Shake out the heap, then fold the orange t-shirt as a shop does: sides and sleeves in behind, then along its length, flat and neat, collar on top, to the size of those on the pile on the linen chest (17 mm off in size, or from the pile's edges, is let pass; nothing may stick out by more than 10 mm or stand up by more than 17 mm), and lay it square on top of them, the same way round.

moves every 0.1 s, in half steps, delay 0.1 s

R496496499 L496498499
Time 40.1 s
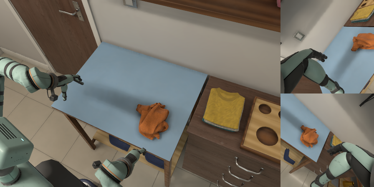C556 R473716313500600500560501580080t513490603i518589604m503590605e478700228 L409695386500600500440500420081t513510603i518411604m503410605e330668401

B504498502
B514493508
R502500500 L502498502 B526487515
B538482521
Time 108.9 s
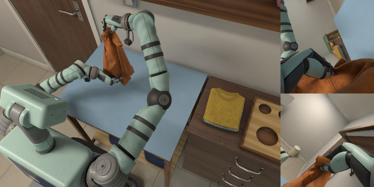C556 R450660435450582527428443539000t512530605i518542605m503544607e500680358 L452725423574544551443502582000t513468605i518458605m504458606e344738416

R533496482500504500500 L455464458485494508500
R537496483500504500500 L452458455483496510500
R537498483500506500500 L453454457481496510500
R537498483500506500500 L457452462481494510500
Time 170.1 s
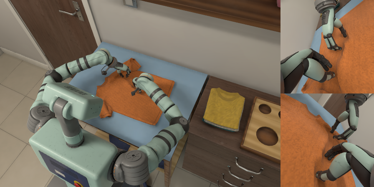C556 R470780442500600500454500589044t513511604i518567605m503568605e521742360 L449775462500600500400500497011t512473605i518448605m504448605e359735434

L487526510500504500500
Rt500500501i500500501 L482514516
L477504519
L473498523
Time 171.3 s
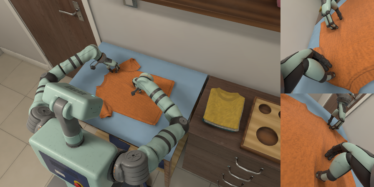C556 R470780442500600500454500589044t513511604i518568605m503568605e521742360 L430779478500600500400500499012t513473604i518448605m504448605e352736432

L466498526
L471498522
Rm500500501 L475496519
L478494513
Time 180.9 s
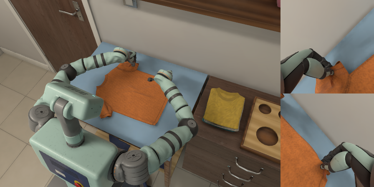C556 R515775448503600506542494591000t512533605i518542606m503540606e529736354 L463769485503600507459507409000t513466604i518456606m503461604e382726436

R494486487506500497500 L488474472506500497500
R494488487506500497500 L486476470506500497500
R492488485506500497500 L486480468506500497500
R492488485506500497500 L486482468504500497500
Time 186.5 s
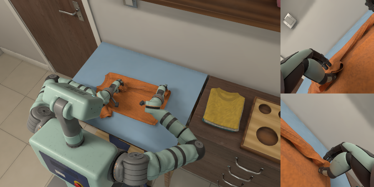C556 R506777431520588543536453580021t513522604i518556605m503556605e536750334 L444776443520588543463547420020t513477604i518444605m504444605e357741432

hold
Rt500501500
hold
hold
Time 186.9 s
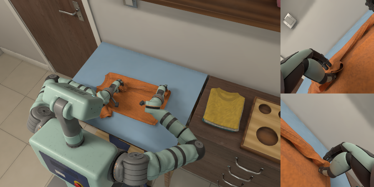C556 R506777431520588543536453580019t513523604i517556605m503555605e536750334 L444776443520588543463547420020t513477604i518445605m504445605e357741432

hold
R497496494 L497496494
R496494487 L495494489
R492492481 L492492483
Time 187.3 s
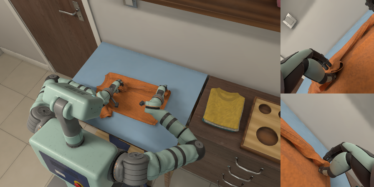C556 R506777430520588543536453580019t513523604i517556605m503555605e536750334 L444776443520588543463547420020t513477604i518445605m504445605e357741432

R491490479 L489490478500498500500
R489488476500500502500 L489488474498498502500
R489484476496500503500 L489486474496500503500e502500500
R489482476492502503500 L489482474492500503500e502494502
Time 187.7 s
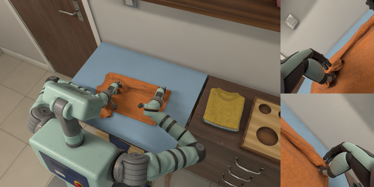C556 R504775426519589542537454581019t513523604i517556605m503555605e536750332 L442775438519589542463546419020t513477604i518445605m504445605e356743431

R489480476489502505500 L489478476489500505500
R489478478489500505500 L489476476489500507500
R490476481489500505500e507482505 L489476476489500505500
R492474481489500505500e507480509 L491474479489500505500
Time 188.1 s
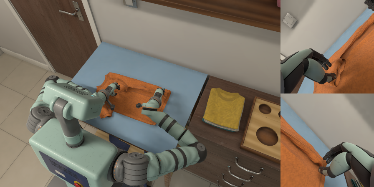C556 R502771421516592535539461584019t513523604i517556605m503555605e537749331 L440770433516592535462538416020t513477604i518445605m504445605e357742431

R492472483489500505500 L490474481489500507500
R492474483487500506500 L492474483487500506500
R492472485485500508500 L494472485485500506500
R492470487481500508500 L494470485483498508500
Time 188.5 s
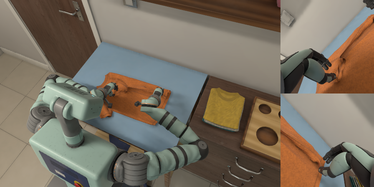C556 R500766417512596527540471587019t513523604i517556605m503555605e538745333 L438765429512596525460528413020t513477604i518445605m504445605e358741432

R492468487481500508500 L492472485483498510500
R493472489483500508500 L494472487483500510500
R495472491483500508500 L495474491483500508500
R497476492487500506500 L495478491487500506500
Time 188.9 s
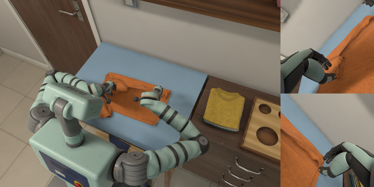C556 R499760414505599511541488590019t513523604i517556605m503555605e539738338 L436759426505599511459512410020t513477604i518445605m504445605e360732435

R497480494491500505500 L497482494491500505500
R497486496494500503500 L499488496494500501500
hold
L498496498500500500500
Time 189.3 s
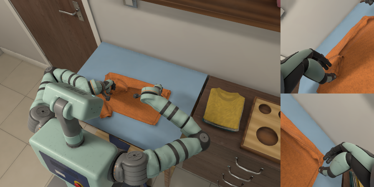C556 R498757413503600507542493591019t513523604i517556605m503555605e540735339 L436757425503600506459507409020t513477604i518445605m504445605e360729436

hold
hold
B493500500
B479500500
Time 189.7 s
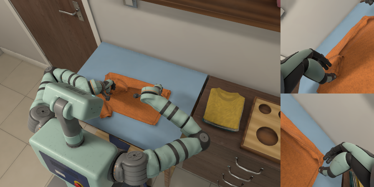C556 R498757413503600506542493591019t513523604i517556605m503555605e540735339 L436757425503600506459507409020t513477604i518445605m504445605e360729436

B464500499
B455500499
B454500499
B461500500
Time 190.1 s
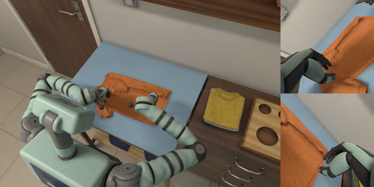C556 R489756395503600507542492590019t513523604i517556605m503555605e531735322 L427756407503600507459508409020t513477604i518445605m504445605e352728419

B475500500
hold
hold
hold
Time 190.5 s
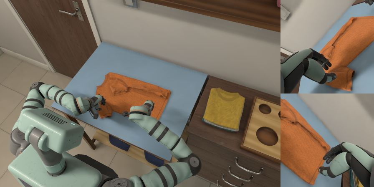C556 R486757390503600507542493590019t513523604i517556605m503555605e528735316 L424757402503600507459507409020t513477604i518445605m504445605e349729413

hold
hold
hold
hold
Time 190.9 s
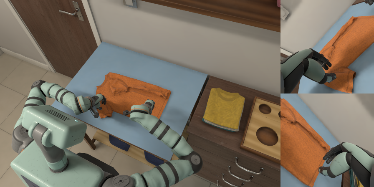C556 R487757390503600507542493591019t513523604i517556605m503555605e528735317 L424757402503600507459507409020t513477604i518445605m504445605e349729414

R500500502500500500500
hold
hold
R497500494t500495500i500505500m500505500 L497500494t500504500i500495500m500495500
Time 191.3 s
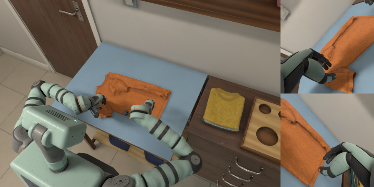C556 R487757391503600507542493591019t513523604i517556605m503555605e528735317 L424757403503600506459507409020t513477604i518445605m504445605e349729414

R495506489t500494500m500506500 L495506491t500506500i500494500m500494500
R496512487 L495514491t500505500
R496518487 L495518489i500498500
R496520487 L495520489
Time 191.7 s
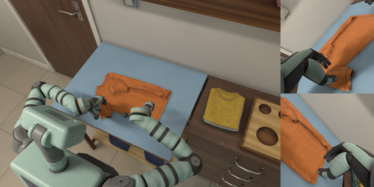C556 R486760389503600507542493591030t513518604i517560605m503561605e528736315 L424760401503600506459507409030t513482605i518439605m504439605e349730413

R494522485502500498500 L495522489502500500500
R494522487 L495522489
R496522487 L495522489502500498500
R495522489 L495524491
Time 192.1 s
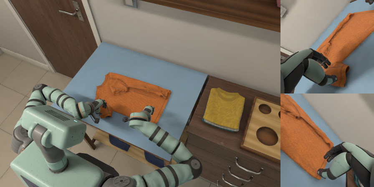C556 R485765386504600508542491590030t513518604i518560605m503561605e528740313 L423765399503600507459508409031t513482604i518439605m504439606e348734412

R495524491 L495524493
R497524494 L497524494
R499524496 L499524494e494532487
R498524498 L499524496e494530487
